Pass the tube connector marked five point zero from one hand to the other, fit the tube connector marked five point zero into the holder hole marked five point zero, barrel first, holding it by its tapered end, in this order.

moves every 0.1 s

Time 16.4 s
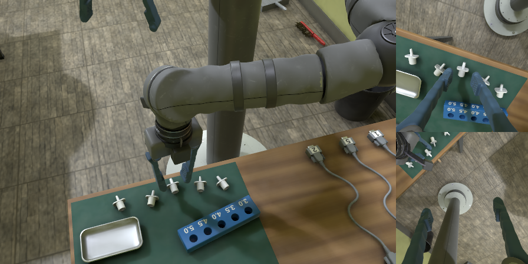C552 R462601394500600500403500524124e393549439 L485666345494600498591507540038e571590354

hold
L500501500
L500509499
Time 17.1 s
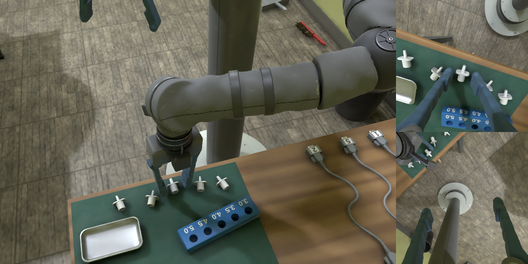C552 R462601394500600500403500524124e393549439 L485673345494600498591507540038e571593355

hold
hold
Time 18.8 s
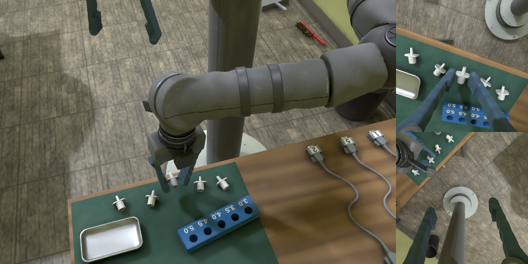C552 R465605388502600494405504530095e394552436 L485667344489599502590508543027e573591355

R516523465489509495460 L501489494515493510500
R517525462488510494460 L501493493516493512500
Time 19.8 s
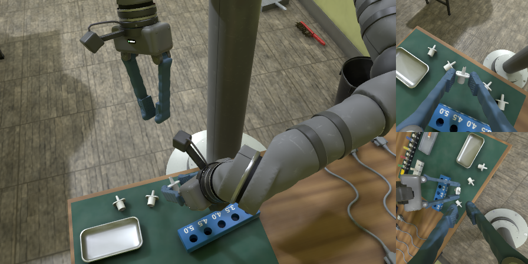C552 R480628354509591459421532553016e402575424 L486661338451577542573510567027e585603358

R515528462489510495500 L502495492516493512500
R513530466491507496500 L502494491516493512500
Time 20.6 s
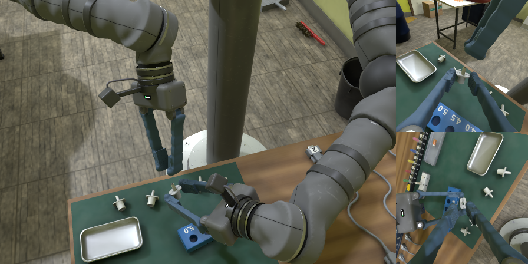C552 R485645338509585449427541556016e410590419 L487658333430547553561501579027e585611362

hold
hold
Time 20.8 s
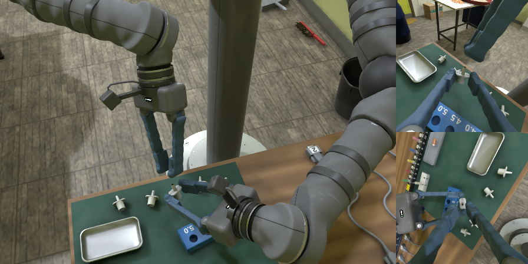C552 R485645337509585449427541556016e410591419 L487658333430547553561501579027e585612362

hold
hold
R500506496
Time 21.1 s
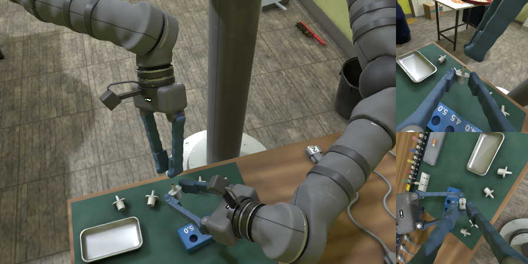C552 R485646337509585449427541555016e410591419 L487658333430547553561501579027e585612362

R501512493
R501517490e506514500
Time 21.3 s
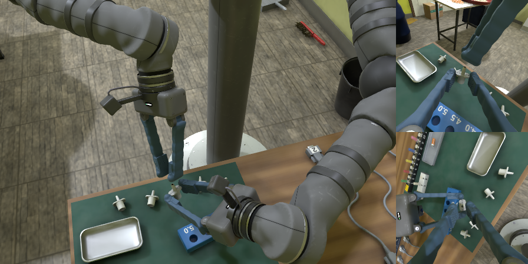C552 R485648336509585449427541556016e411592418 L487658333430547553561501579027e585612362

R501518490
R501516491
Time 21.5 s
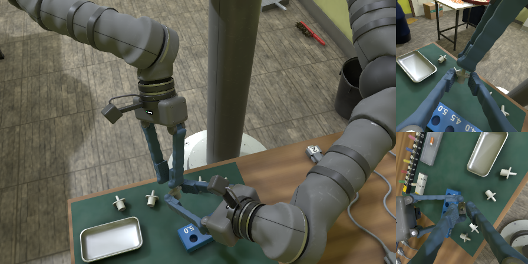C552 R485651334509586449428541556016e412594418 L487658333430547553561501579027e585612362

R502513492499499500500
R501508495
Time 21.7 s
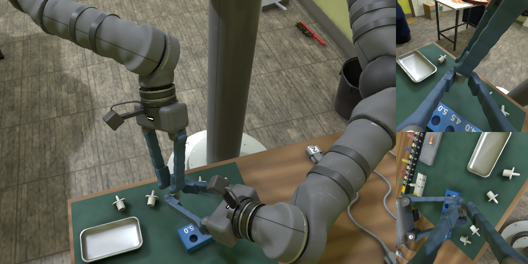C552 R485653333509585449427541555016e413596418 L487658333430547553561501579027e585612362

hold
hold
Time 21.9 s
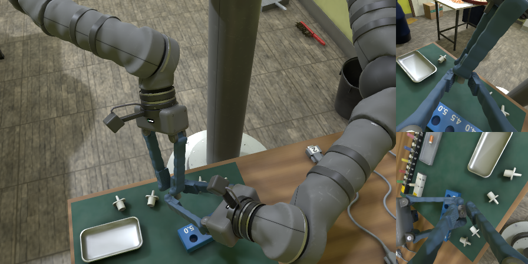C552 R485654333509585448427541555016e414597418 L487658333430547553561501579027e585612362

R500500500500500500490
hold
hold
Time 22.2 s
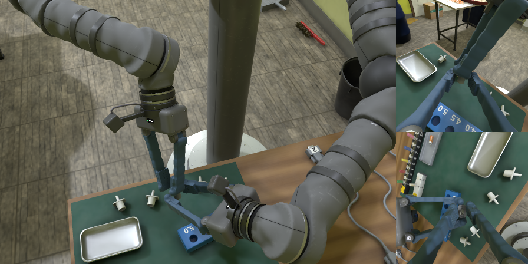C552 R485654333509585448427541555012e414597418 L487658333430547553561501579027e585612362

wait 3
L500500500500500500527
hold
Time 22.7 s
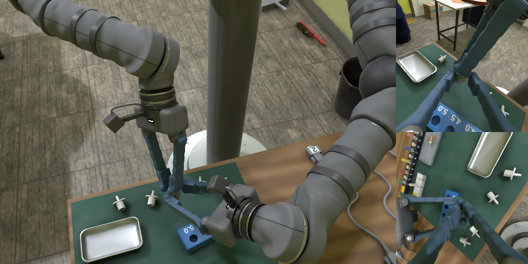C552 R485654333509585448427541555005e414597418 L487658333430547553561501579027e585612362

hold
hold
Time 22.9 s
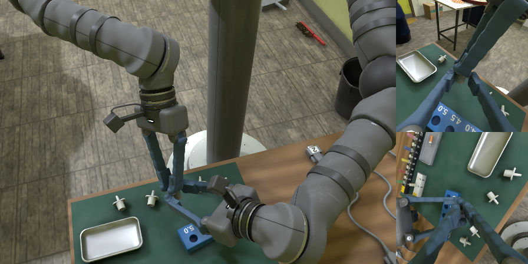C552 R485654333509585448427541555005e414597418 L487658333430547553561501579032e585612362

hold
hold
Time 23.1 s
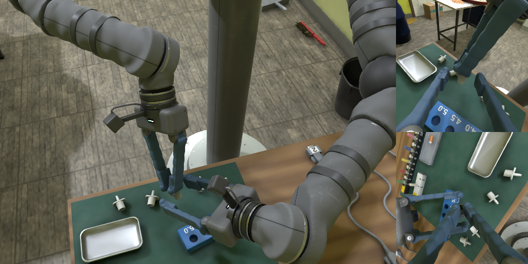C552 R485654333509585448427541555005e414596418 L487658333430547553561501579054e585612362

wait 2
R499496501 L504499497
R496489504 L510497491
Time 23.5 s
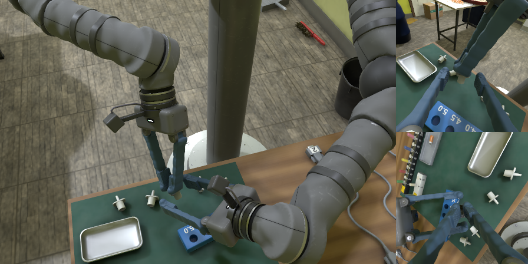C552 R485654333509585448427541555005e413596418 L487658333430547553561501579054e585612362

R497486500502500502500 L521494485
R503491491506499506500 L532490481
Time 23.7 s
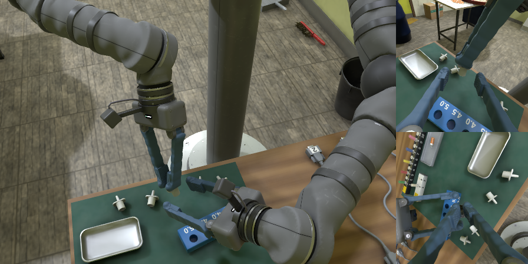C552 R484651333509585449427540555005e413594418 L490657330430547553561501579054e585611361

R511499480510497510500 L543485483
R516507471514496513500 L551479488
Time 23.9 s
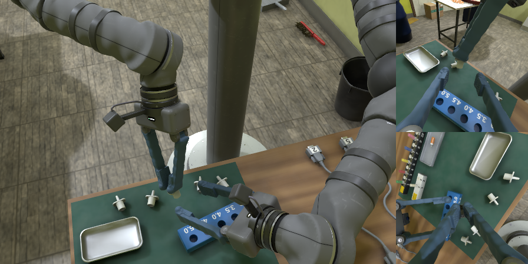C552 R486651330505588453424534556005e418591413 L497655327429547553561501579054e588608361

R518511467515496515500 L552477494
R520514465515496516500 L549477497
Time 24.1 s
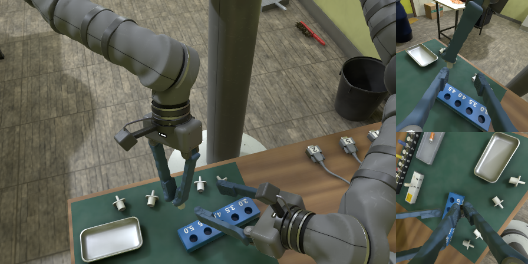C552 R488653324498593462420522556005e429587406 L506651325429547553561501580054e596606361

R519515467514496515500 L540481499
R516515471512496513500 L530486500
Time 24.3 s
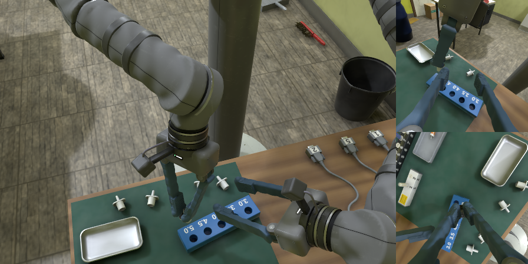C552 R492655318491595471417509556005e444584401 L514647325429547553560501580054e602604362

R512516479508497509500 L519491500
R507517489
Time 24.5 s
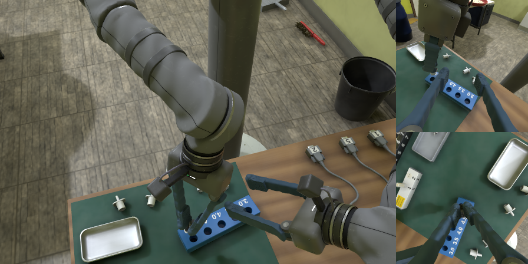C552 R494658314485596477416500554005e458584398 L518645325429547553561501580054e605603362

R502515496
R500510499499500501500
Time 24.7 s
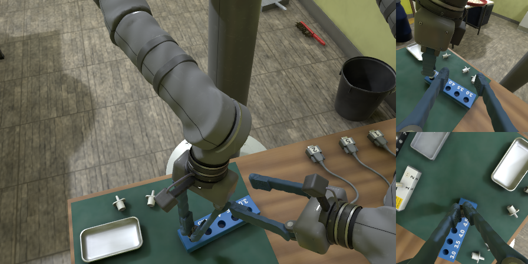C552 R495660313484596478416498554005e463585398 L519645325429547553561501579054e605602362

hold
hold
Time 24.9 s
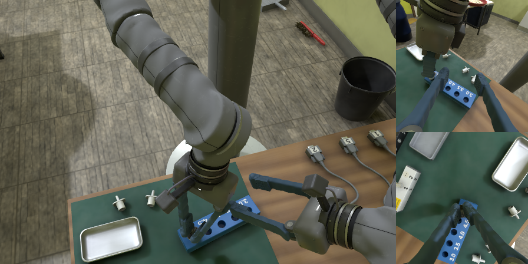C552 R495662313484596478416498554005e463586398 L519645325430547553561501579054e605602362

hold
L500500500
hold
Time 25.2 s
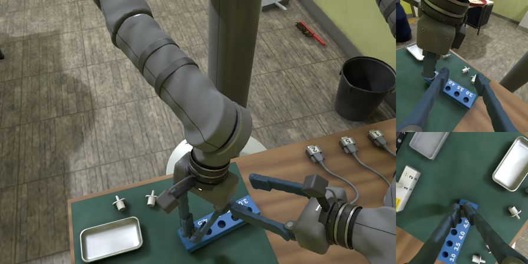C552 R495662313484596477416498554005e463586398 L519645325430547553561501579054e605602362

R499501500501500501500
R498502500502500502500
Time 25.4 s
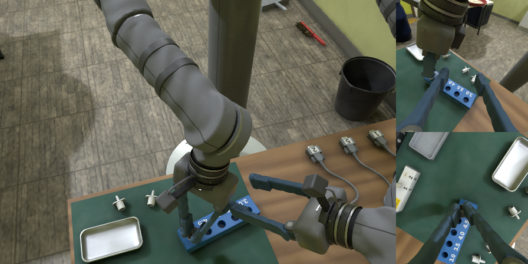C552 R495662313483596478416498554005e463586398 L519645325430547553561501579054e605602362

R499503501
R499504501
